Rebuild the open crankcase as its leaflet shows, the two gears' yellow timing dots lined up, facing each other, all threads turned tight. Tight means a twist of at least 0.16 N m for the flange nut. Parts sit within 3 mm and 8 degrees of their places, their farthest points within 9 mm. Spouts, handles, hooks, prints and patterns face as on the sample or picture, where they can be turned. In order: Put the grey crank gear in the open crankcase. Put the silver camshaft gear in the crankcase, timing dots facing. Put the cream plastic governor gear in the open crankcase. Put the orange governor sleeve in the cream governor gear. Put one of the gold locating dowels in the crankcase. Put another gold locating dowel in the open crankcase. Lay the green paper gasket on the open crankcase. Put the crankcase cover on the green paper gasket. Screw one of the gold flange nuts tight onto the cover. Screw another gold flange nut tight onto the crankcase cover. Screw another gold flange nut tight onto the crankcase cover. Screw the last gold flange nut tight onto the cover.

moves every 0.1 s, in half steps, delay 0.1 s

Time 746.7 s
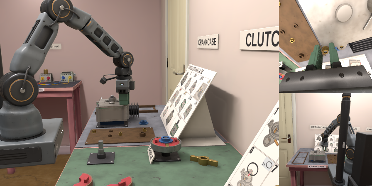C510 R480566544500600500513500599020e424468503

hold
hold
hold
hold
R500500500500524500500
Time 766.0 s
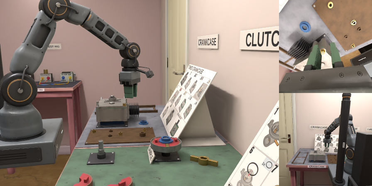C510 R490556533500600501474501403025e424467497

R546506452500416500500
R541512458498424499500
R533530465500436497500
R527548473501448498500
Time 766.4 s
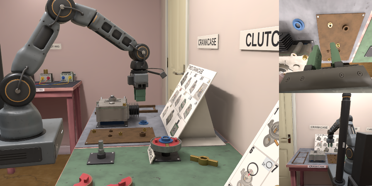C510 R499560524501600500531500405025e430470495

R519564481500464500500
R510570490498480499500
R504562495498492499500
R501550498500498500500
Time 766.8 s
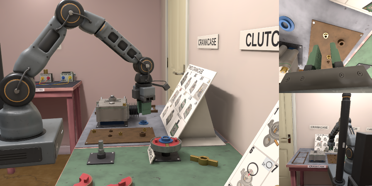C510 R502574521501600500548500412025e438475497

R500536500
R498524499
R498514499
R500508500
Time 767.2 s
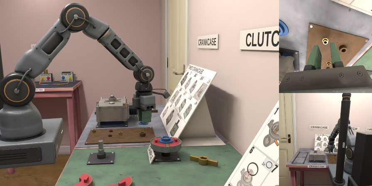C510 R502580521501600500548500412025e440477498

hold
R500502500
hold
R500500500
R500500500
R500504500
R500512500
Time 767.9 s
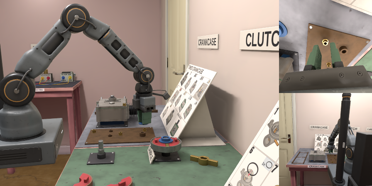C510 R502581521501600500548500412025e441478498

R500524500
R500530500
R500528500
R500522500
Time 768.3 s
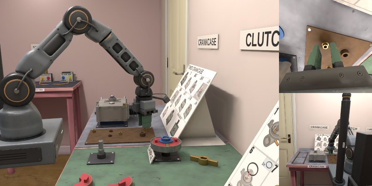C510 R502586521501600500548500412025e443480499

R500514500
R500508500
hold
hold
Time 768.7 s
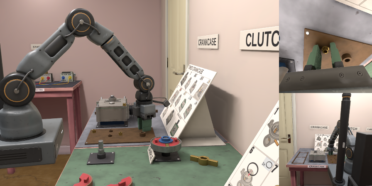C510 R502589521501600500548500412025e444481499

R500500500500500500482
hold
hold
hold
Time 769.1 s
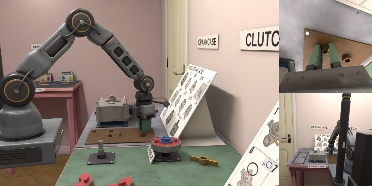C510 R502589521501600500548500412012e444481499

hold
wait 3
R500492500
R500480500
R498462499
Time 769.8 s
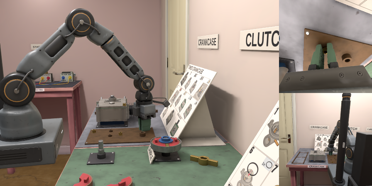C510 R502588521501600500548500412012e443480499

R498446499500498500500
R499426502500496500500
R496414505500492500500
R488410516500478500500
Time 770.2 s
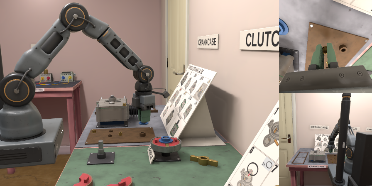C510 R502574521501600500550500413012e436474497

R478414526499464502500
R469434535499448502500
R464458543500434500500
R456480552500422500500
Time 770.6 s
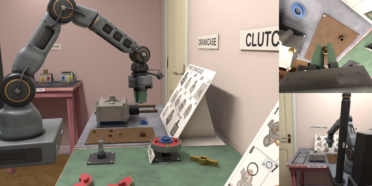C510 R495557529501600500579499439012e427468496

R452492559500414500500
R448498561502410501500
R448500561502408501500
R448500561500408500500
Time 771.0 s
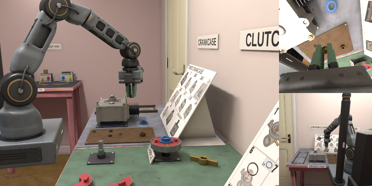C510 R486556540501600501600499494012e422467500

R448500561500408500500
R448500561500406500500
R448500561500406500500
R448500561500406500500
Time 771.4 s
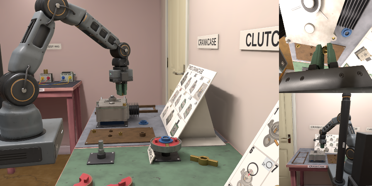C510 R472556556501600500574499568012e418466504

R448500561500408503500
R449500559500408503500
R448500561500408500500
R449500559501410498500
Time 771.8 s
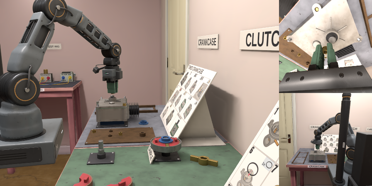C510 R461556569500600500512500599012e415468510

R451500556502414501500
R457500548502424501500
R465500541502436501500
R473508530500452500500
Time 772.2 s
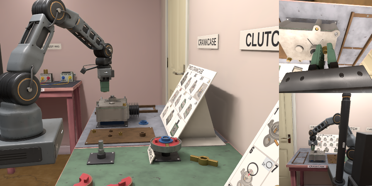C510 R451556580500600501455500589012e412469515

R482516521500468500500
R491518513500482500500
R495518506500490500500
R499516502
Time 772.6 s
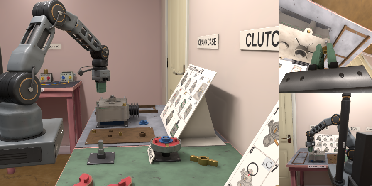C510 R448559584500600500440500580012e412471518

R500510500
hold
hold
hold
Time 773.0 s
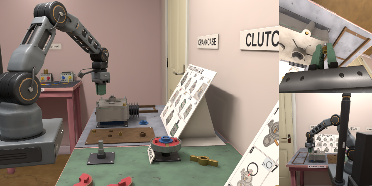C510 R448561584500600500440500580012e413471518

R501506498
R501512498
R500514500
R500514500
R500514500
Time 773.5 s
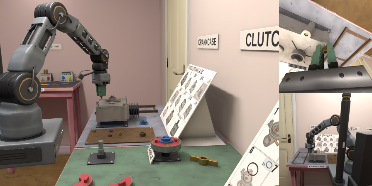C510 R448564584500600500440500580012e413472519

R500512500
R500506500
hold
hold
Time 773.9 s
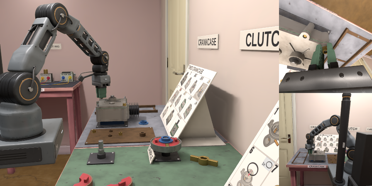C510 R448565584500600500440500580012e414472520

R500502500500544500500
R500502500500588500500
R500502500500602500500
R500500500500606500500
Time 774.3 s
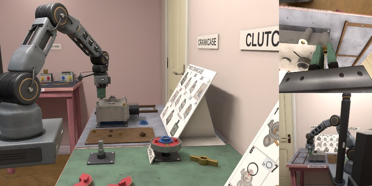C510 R448565584500600500487500599012e414472520

R500500500500606500500
R500500500500606500500
R500500500500604500500
R500500500500604500500
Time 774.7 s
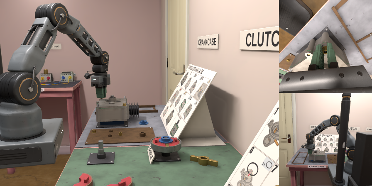C510 R448565584500600500563500578012e414472520

R500500500500604500500
R500502500500604500500
R500502500500604500500
R500502500500602500500
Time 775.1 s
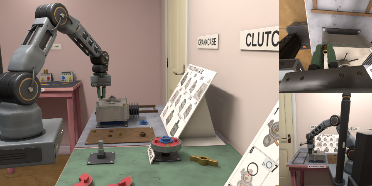C510 R448565584500600501600500500012e414472520

R500500500500604500500
R500500500500604500500
R500500500500604500500
R500500500500606500500
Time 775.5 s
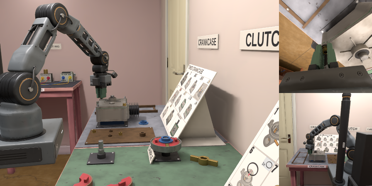C510 R448565584500600501570500429012e414472520

R500500500500604500500
R500500500500604500500
R500502500500604500500
R500502500500604500500
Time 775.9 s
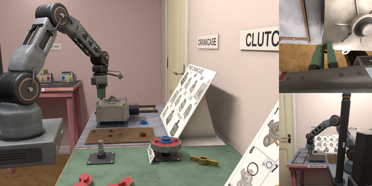C510 R448565584500600500498501400012e414472520

R500502500500604500500
R500502500500604500500
R500500500500604500500
R500500500500604500500
